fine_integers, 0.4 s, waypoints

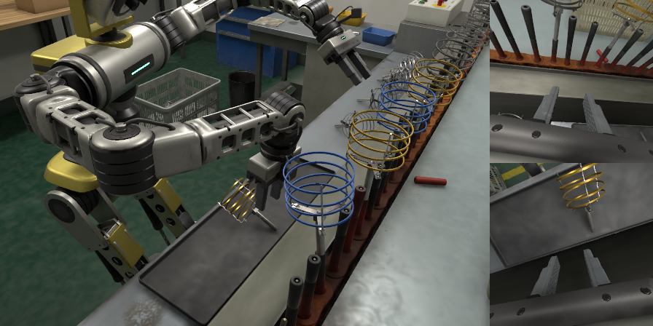R 463 -111 153, -8 0 -100, 37 93 -3, 40. L 588 271 296, 73 -27 -63, -37 -93 -3, 40. Base. Camera 616 -706 682, -27 77 -58, 94 34 2
46294,-11132,15332,-5738,-30045,187,4030,58794,27104,29604,26646,-5389,12840,4028,0,0,0

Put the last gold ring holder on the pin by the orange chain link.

44448,-4577,9817,-3675,-29880,-211,4030,58817,27113,29600,26642,-5392,12841,4028,-8,6,-4
